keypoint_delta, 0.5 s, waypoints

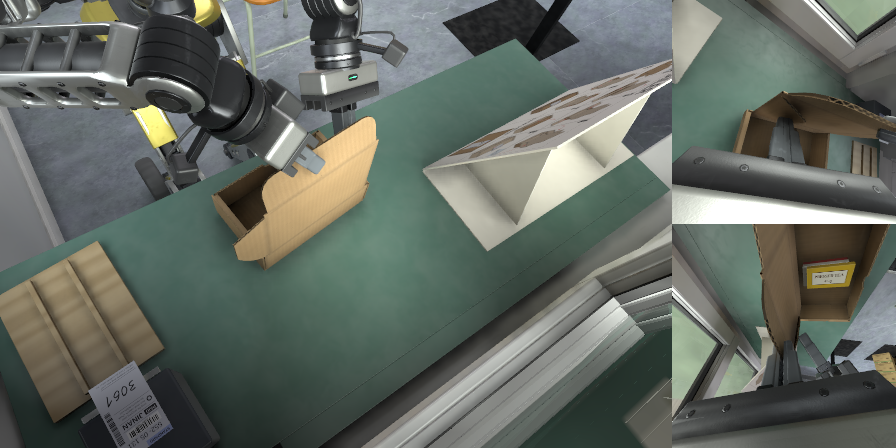R 16 439 290, 57 81 13, -61 31 72, 2. L 72 514 358, 19 76 -63, -72 -33 -62, 0. Base. Camera 663, 10 90 42, 99 -11 0

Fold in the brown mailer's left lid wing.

R501506499497503503502500496 L560494537433507506437517509 B500500500
